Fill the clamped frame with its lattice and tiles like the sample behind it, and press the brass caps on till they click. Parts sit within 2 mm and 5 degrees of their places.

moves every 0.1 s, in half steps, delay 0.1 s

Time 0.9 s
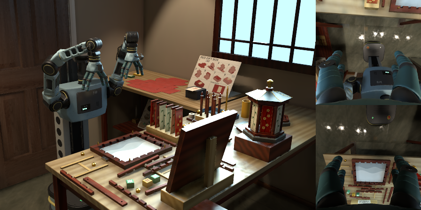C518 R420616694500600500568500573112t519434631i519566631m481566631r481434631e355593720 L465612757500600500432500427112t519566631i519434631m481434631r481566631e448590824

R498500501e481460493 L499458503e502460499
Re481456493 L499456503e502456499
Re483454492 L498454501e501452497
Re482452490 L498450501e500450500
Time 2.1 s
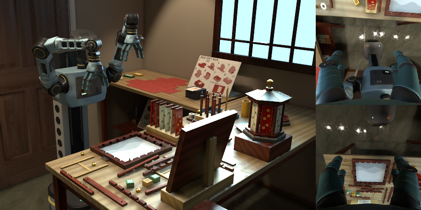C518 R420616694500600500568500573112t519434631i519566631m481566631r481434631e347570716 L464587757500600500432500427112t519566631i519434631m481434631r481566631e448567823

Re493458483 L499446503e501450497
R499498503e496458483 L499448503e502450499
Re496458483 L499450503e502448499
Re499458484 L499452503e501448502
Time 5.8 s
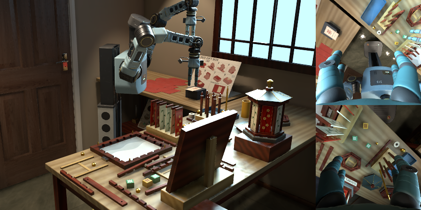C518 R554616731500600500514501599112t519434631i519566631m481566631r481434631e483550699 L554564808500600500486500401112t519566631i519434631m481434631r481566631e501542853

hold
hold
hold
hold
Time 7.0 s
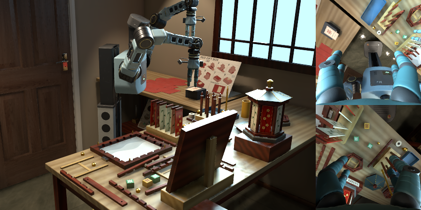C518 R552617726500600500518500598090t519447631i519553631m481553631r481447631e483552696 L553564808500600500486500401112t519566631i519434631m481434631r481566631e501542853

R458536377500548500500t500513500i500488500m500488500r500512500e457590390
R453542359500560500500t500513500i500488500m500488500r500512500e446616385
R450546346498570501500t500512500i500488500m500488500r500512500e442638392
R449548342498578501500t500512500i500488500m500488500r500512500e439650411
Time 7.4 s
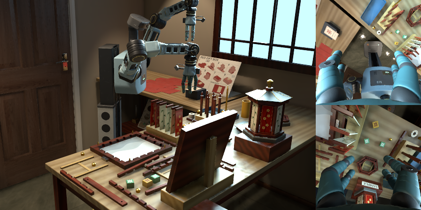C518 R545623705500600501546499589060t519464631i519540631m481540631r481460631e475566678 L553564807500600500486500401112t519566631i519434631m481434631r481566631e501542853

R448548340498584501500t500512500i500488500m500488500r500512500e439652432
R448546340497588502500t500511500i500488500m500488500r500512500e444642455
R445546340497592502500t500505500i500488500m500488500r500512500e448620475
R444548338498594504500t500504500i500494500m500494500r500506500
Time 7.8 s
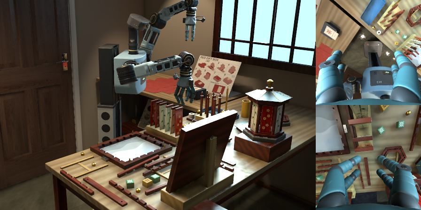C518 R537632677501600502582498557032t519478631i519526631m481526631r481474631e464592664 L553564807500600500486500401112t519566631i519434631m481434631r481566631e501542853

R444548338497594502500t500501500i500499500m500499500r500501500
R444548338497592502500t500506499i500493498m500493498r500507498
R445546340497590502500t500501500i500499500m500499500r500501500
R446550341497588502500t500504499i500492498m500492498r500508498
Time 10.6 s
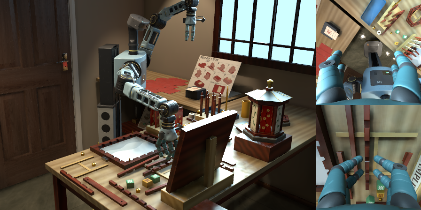C518 R514673607500600500570500429023t519480631i519520631m481520631r481480631e462606663 L553564807500600500486500401112t519566631i519434631m481434631r481566631e501542853

hold
R496508505500502500500
R493522504
R493540504
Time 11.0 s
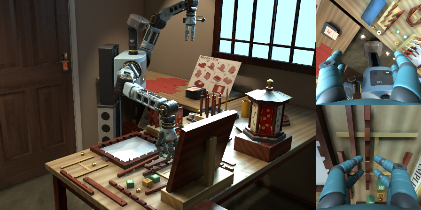C518 R514673608500600500570500429023t519480631i519520631m481520631r481481631e462606663 L553564807500600500486500401112t519566631i519434631m481434631r481566631e501542853

R494548502500502500500
R497542502
R497530502t500501500i500499500m500499500r500501500
R498516504t500505499i500493498m500493498r500507498
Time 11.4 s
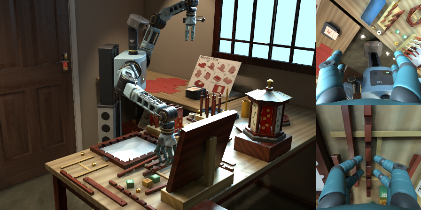C518 R514681608500600500569501428023t519480631i519520631m481520631r481481631e464606663 L553564807500600500486500401112t519566631i519434631m481434631r481566631e501542853

R498508504500500500500t500503500i500497500m500497500r500503500e504506499
Rt500505499i500492498m500492498r500508498e503506501
Rt500500501i500501500m500501500r500499500 Le502500496
Rt500499500
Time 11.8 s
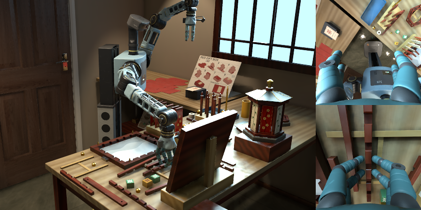C518 R513683608500600500569501428014t519484631i519515631m481515631r481485631e464607663 L553564807500600500486500401112t519566631i519434631m481434631r481566631e501543852

Rt500505500i500497501m500501501r500499501
Ri500496501m500501501r500499501
Rr500499500
Rt500502499i500495498m500496499r500505499
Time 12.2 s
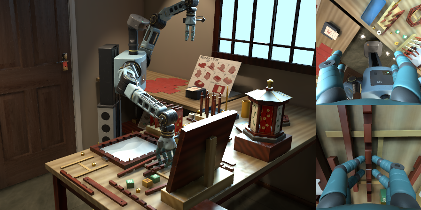C518 R513683608499600500569501428011t519487631i519514632m481516631r481484631e465607663 L553564807500600500486500401112t519566631i519434631m481434631r481566631e501543853

Rt500506496i500488494m500488495r500512495
Rt500511494i500481490m500481492r500518492
Rt500512494i500481490m500483492r500516492
Rt500512495i500482491m500484493r500515493
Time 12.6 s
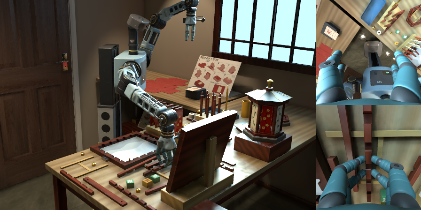C518 R514683608499600500569501428009t519488630i519512631m481513630r481488630e465607663 L553564807500600500486500401112t519566631i519434631m481434631r481566631e501543853

hold
hold
R499490503
R499482503
R498466504
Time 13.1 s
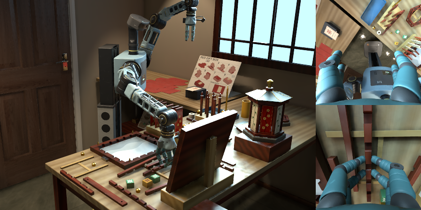C518 R514683608500600500569501428008t519488630i519512630m481513630r481488630e465607663 L553564807500600500486500401112t519566631i519434631m481434631r481566631e501543853

R491450508501500502500
R476438525506500506500
R454434547510500512500
R427448571515500516500e421526507 Le502500496
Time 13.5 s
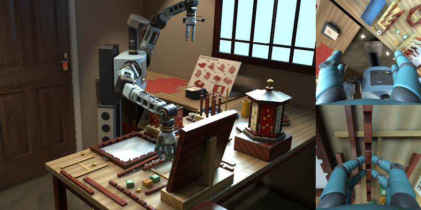C518 R513676609499600501569502428008t519488630i519512630m481513630r481488630e461607663 L553564807500600500486500401112t519566631i519434631m481434631r481566631e501543853

R409464591520500520500e412530512
R395482600523502523500e409528519
R397496601523502523500e417530523
R407514592521502522500e430524524
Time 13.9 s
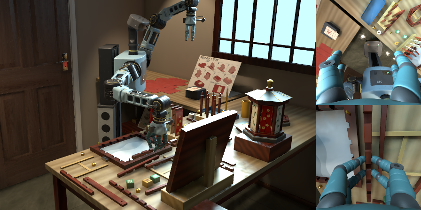C518 R499669623489599511568516429008t519488630i519512630m481513630r481488630e445613665 L553564807500600500486500401112t519566631i519434631m481434631r481566631e501543852

R423528576518500517500e445510522
R450538552513500513500e469496511
R472540530e488492503
R487532513505500504500e500500500
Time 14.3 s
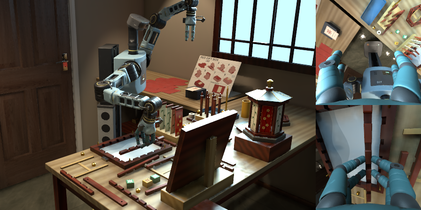C518 R485673636479595521566530431008t519488630i519512630m481513630r481488630e434615669 L553564807500600500486500401112t519566631i519434631m481434631r481566631e501542853

R496518505
R497508502
hold
hold
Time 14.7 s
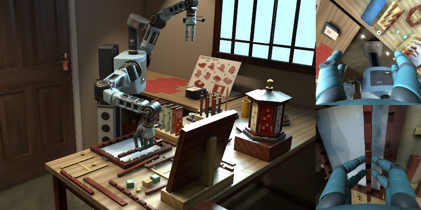C518 R484677638477595523565533431008t519488630i519512630m481513630r481488630e434615669 L553564807500600500486500401112t519566631i519434631m481434631r481566631e501542853

hold
hold
R499504503499500503500
R499508503496500505500
R501510504
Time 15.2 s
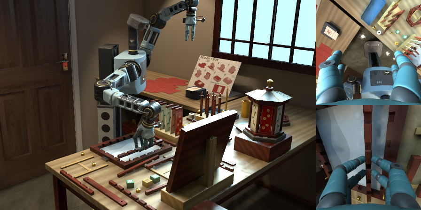C518 R484678638477594523565533431008t519488630i519512630m481513630r481488630e434615669 L553564807500600500486500401112t519566631i519434631m481434631r481566631e501542853

R502508503
R503504505
R504504507502500499500
R503506508502502496500
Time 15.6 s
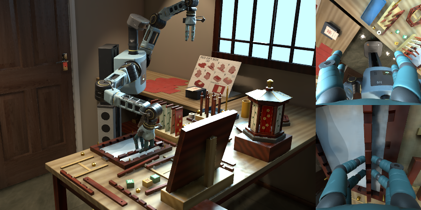C518 R484680638475594522564533431008t519488630i519512630m481513630r481488630e435615668 L553564807500600500486500401112t519566631i519434631m481434631r481566631e501542853

R501506504506502494500
R499504503
R501502502
R504502499497498495500
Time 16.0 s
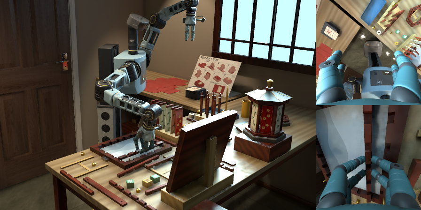C518 R484681638477594524565533431008t518488630i519512630m481513630r481488630e435615668 L553564807500600500486500401112t519566631i519434631m481434631r481566631e501542853

R505502497493498493500t500511496i500481490
R500502500483498485500
R496502505473500477500
R493504507468500469500
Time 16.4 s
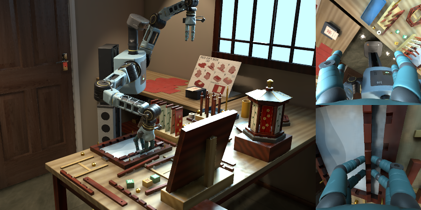C518 R485681638480596520566528431008t518487630i519512630m481512630r481487630e433615669 L553564807500600500486500401112t519566631i519434631m481434631r481566631e501542853

R491506508468500469500
R493508507477500477500
R494508506487500487500t500509497i500486494m500489496r500512496
R496508505t500503499i500495498m500496499r500504499
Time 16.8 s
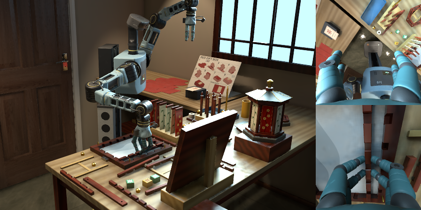C518 R484683639498600501569502428008t518487630i519512630m481512630r481487630e420619678 L553564807500600500486500401112t519566631i519434631m481434631r481566631e501542853

Rt500499500i500501500m500501500r500499500
Rt500497500i500503500m500503500r500497500
Rt500495500i500504500m500504500r500495500
hold
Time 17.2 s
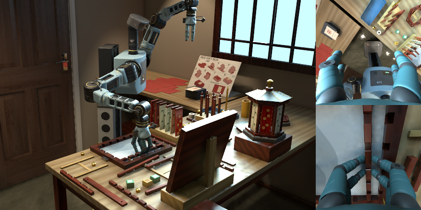C518 R484684639499600500569501428013t518485631i519514631m481514631r481485630e419619678 L553564807500600500486500401112t519566631i519434631m481434631r481566631e501542853

R498500501r500499500
Rt500498500i500503500m500502500r500499500
Rm500502500r500499500
Rm500502500r500498500
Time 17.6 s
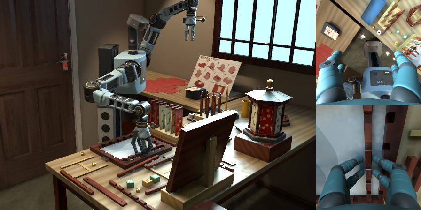C518 R484684639499600500569501428020t518481631i519517630m481517631r481482630e419619678 L553564807500600500486500401112t519566631i519434631m481434631r481566631e501542853

Rm500502500
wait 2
R499490503i500501500
R499480503
R499460503500496500500t500503499i500495499m500494499r500505499e498502501
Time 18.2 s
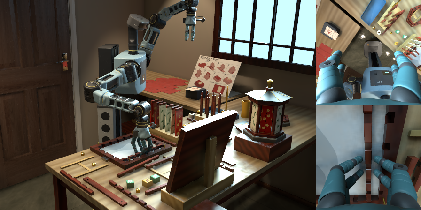C518 R484684639499600500569501428023t518480631i519519631m481520631r481480630e419619678 L553564807500600500486500401112t519566631i519434631m481434631r481566631e501542853

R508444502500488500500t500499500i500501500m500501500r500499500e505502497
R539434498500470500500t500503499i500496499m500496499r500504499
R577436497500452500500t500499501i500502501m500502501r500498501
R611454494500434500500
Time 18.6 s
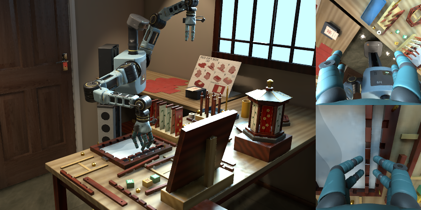C518 R488674638499600500577501436019t518482630i519518630m481518630r481482630e423617675 L553564807500600500486500401112t519566631i519434631m481434631r481566631e501542853

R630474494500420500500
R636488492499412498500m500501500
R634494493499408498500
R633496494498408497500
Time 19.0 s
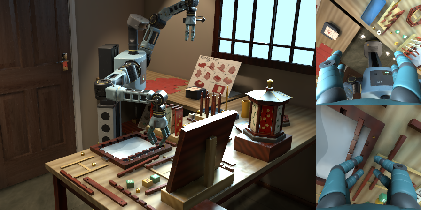C518 R507670637499600500596501471023t518481631i519519631m481519631r481481631e437613667 L553564807500600500486500401112t519566631i519434631m481434631r481566631e501542853

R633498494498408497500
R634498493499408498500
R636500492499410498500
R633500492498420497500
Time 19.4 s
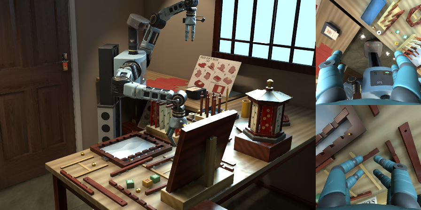C518 R530669636499600500596501526023t518480631i519519631m481519631r481481631e459607663 L553564807500600500486500401112t519566631i519434631m481434631r481566631e501542853

R624506493498432497500e642488531
R595514495498450497500e615496533
R563520497498466497500
R531520499498482497500
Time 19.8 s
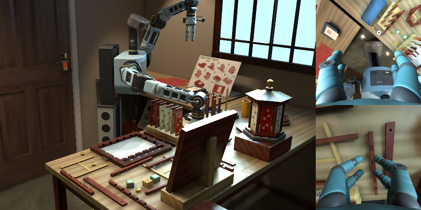C518 R552671634499600501577500564023t518480631i519519631m481519631r481481631e484604667 L553564807500600500486500401112t519566631i519434631m481434631r481566631e501542853

R511516498
hold
hold
hold
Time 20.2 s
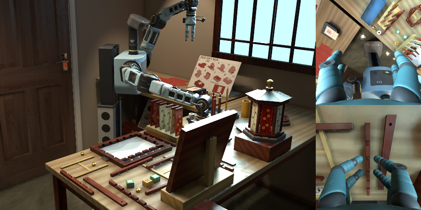C518 R556674634500600500571499570023t518480631i519519631m481519631r481480631e489605669 L553564807500600500486500401112t519566631i519434631m481434631r481566631e501542853

hold
R497510502498500501500
R497524502
R496544501
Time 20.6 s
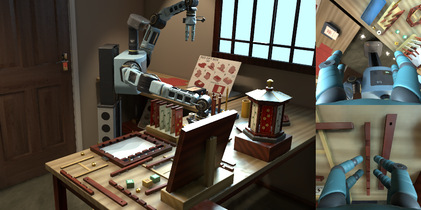C518 R556674633500600500571500570023t518480631i519519631m481519631r481480631e489605669 L553564807500600500486500401112t519566631i519434631m481434631r481566631e501542853

R497552499
R498546501
R498532501500500500500t500501500i500499500r500501500
R498518504t500505498i500493498m500493498r500507498
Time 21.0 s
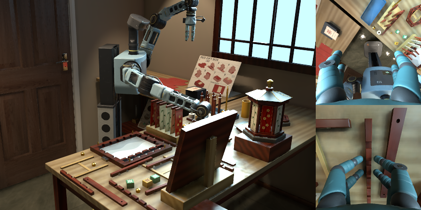C518 R556683633500600500571500570023t518480631i519519631m481519631r481480631e491609670 L553564807500600500486500401112t519566631i519434631m481434631r481566631e501542853

R498508504t500503500i500497500m500497500r500503500
Rt500506498i500492497m500492497r500508497
Rt500499501i500501501m500501501r500499501
Rt500503499i500494498m500494498r500506498
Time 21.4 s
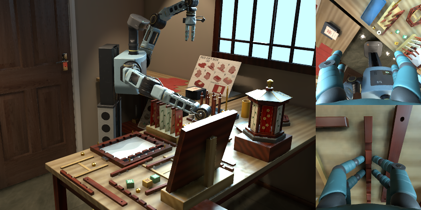C518 R556685633500600500571500570014t518485630i519515630m481515630r481485630e492610670 L553564807500600500486500401112t519566631i519434631m481434631r481566631e501542853

Rt500508497i500486495m500486495r500514495
Rt500515494i500478490m500478490r500522490
Rt500513494
hold
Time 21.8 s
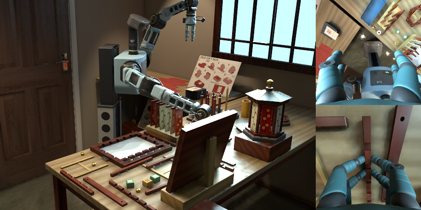C518 R556685633500600500571500570008t518487630i519512629m481512629r481488630e492610670 L553564807500600500486500401112t519566631i519434631m481434631r481566631e501542853

hold
R497490502
R497478502
R499458503
R498436504
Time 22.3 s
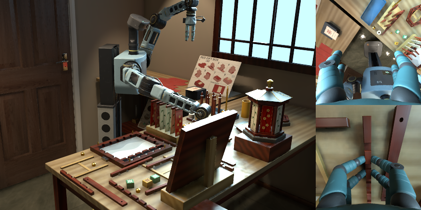C518 R556682633500600500571500570008t518487629i519512630m481512630r481488630e491609670 L553564807500600500486500401112t519566631i519434631m481434631r481566631e501542853

R490414507500506500500
R475404509498514501500e463462484
R438422519496534505500e428468473
R398450531494552509500
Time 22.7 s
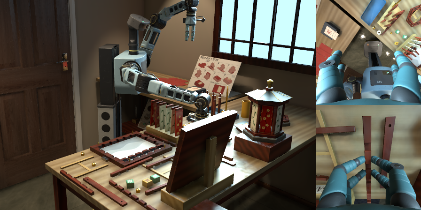C518 R554669634500600499575501567008t518487629i519512630m481512630r481488630e487605668 L553564807500600500486500401112t519566631i519434631m481434631r481566631e501542853

R370476539493572514500
R359490544494582516500
R361496543496590519500
R363500542499592520500
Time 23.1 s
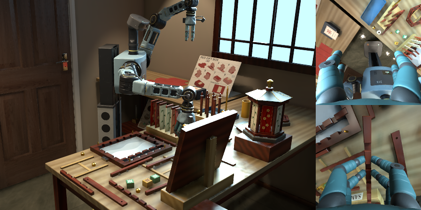C518 R532665640491600496595509530008t518487629i519512630m481512630r481488630e466605663 L553564807500600500486500401112t519566631i519434631m481434631r481566631e501542853

R364500541500594522500
R363500539503594522500e406538516
R362504540504592521500
R360512542509590521500e401532531
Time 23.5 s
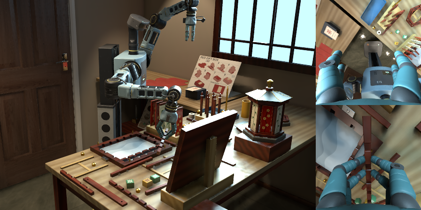C518 R509665647480598504595520476008t518487629i519512630m481512630r481488630e448610664 L553564807500600500486500401112t519566631i519434631m481434631r481566631e501542853

R370530539509580518500e402504536
R386544534510570515500e413484535
R420552524507550510500e444480524
R454552513504534507500
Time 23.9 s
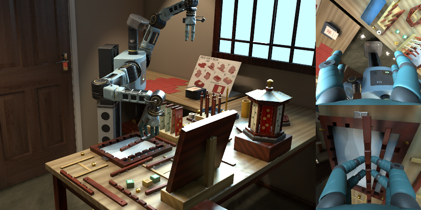C518 R486672654477595520570530435008t518487629i519512630m481512630r481488630e428612671 L553564807500600500486500401112t519566631i519434631m481434631r481566631e502543852

R480540506
R494524502
R498510501
R498502501500500500500
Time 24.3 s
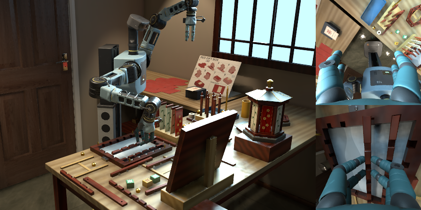C518 R484678654477595523564532430008t518487629i519512630m481512630r481488630e428612672 L553564807500600500486500401112t519566631i519434631m481434631r481566631e502543852

hold
hold
Rt500511496m500480490r500520490
hold
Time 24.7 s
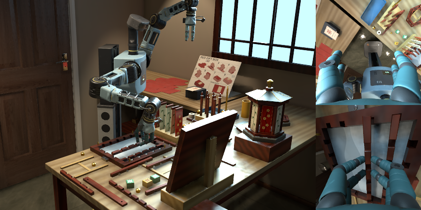C518 R484678654477595523564532431008t518487629i519512630m481512630r481488630e428612672 L553564807500600500486500401112t519566631i519434631m481434631r481566631e501543852

hold
R499506503498500504500
R499512503496500505500
R499512503496500505500
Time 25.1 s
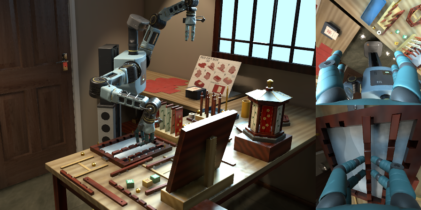C518 R484678654476594522564533430008t518487630i519511629m481512630r481488630e428612671 L553564807500600500486500401112t519566631i519434631m481434631r481566631e502543852

R501508504
R503504505
R505504508
R504504507502500496500
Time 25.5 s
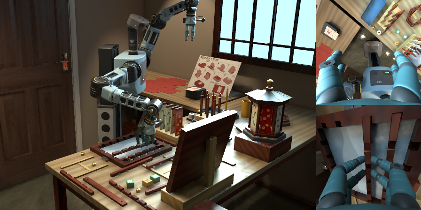C518 R485680654474594521563533430008t518487630i519511629m481512630r481488630e429611671 L553564807500600500486500401112t519566631i519434631m481434631r481566631e502543852

R501504504506500494500
R501504502
hold
R503502501497500495500
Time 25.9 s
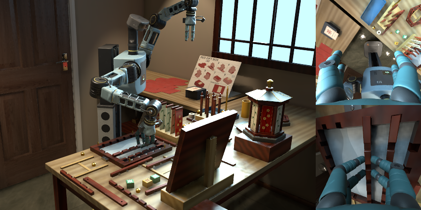C518 R485681654477594523564533431008t518487630i519511629m481512630r481488630e429612671 L553564807500600500486500401112t519566631i519434631m481434631r481566631e502543852

R503502498490498492500
R500502500482498483500
R496502505475500476500
R493504507469500470500e431510548
